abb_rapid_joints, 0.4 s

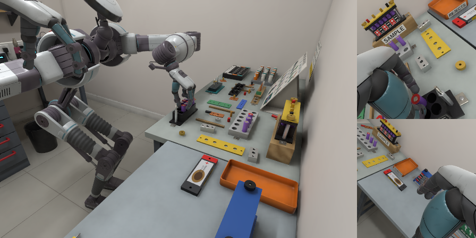R joints 147 112 -54 126 -73 102 -162, 341 -542 1161, 1 0 -100, 100 1 1, 119, tips 21 -14 152, 30 130 154, 6 130 155. L joints 128 26 -88 129 55 -89 85, 591 -101 882, 2 1 -100, -95 30 -1, 13, tips 21 -35 153, 23 -81 155, 9 -55 79. Torso joints 271. Base. Camera 733 -971 1296, -16 86 -49, 98 20 2
T_ROB_R: MoveAbsJ [146.9,111.6,-54.1,126.1,-72.5,102.0,-162.0], vmax, fine, tool0;
T_ROB_R: g_MoveTo 119.0;
T_ROB_R: Set_thumb [21.3,-13.6,151.9];
T_ROB_R: Set_index [29.9,129.6,153.6];
T_ROB_R: Set_middle [5.7,130.3,154.5];
T_ROB_L: MoveAbsJ [128.3,26.2,-88.1,128.8,55.3,-88.6,84.8], vmax, fine, tool0;
T_ROB_L: g_MoveTo 13.0;
T_ROB_L: Set_thumb [21.2,-35.0,152.7];
T_ROB_L: Set_index [22.9,-81.3,155.0];
T_ROB_L: Set_middle [9.1,-55.4,78.6];
Set_torso [271.0];
Set_base [0.0,0.0,0.0];

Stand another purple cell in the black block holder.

T_ROB_R: MoveAbsJ [147.0,111.6,-54.1,126.1,-72.5,102.1,-162.0], vmax, fine, tool0;
T_ROB_R: Set_thumb [21.2,-13.5,151.9];
T_ROB_R: Set_index [30.0,129.5,153.6];
T_ROB_L: MoveAbsJ [130.3,26.2,-87.1,128.5,57.8,-88.7,84.4], vmax, fine, tool0;
T_ROB_L: g_MoveTo 15.6;
T_ROB_L: Set_thumb [21.3,-32.0,153.5];
T_ROB_L: Set_index [23.0,-84.7,155.0];
T_ROB_L: Set_middle [8.2,-53.9,90.1];
Set_base [0.1,0.1,0.0];
